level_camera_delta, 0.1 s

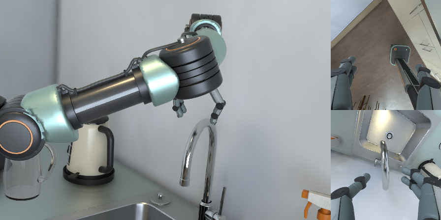R 114 392 1345, 3 96 27, -92 -8 39, 69, tips 0 -44 146, 12 42 146, -12 42 146. L -794 410 1190, 0 100 0, 100 0 0, 126, tips 0 75 145, 12 -74 147, -12 -74 147. Camera 1692, 2 28 96, 100 -8 0

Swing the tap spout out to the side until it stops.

R499499499500500500501t500500500i500500500m500500500 L500500500500500500500
